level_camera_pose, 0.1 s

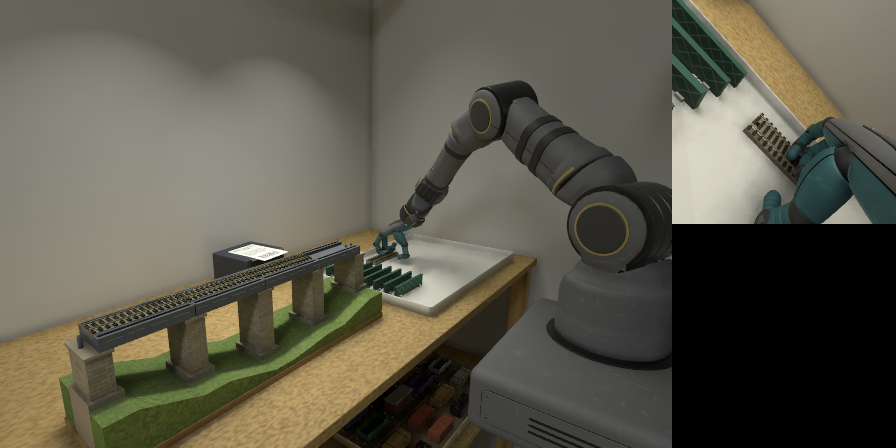R 141 330 1020, 2 100 -2, -76 3 65, 24, tips 13 14 90, 13 65 91, 5 36 62. Base. Camera 1181, 0 23 97, 100 1 0
R535583505502600498424503565024t500500500i500500500m500500500 B500500500

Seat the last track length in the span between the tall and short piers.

R537583503503600498424503565024
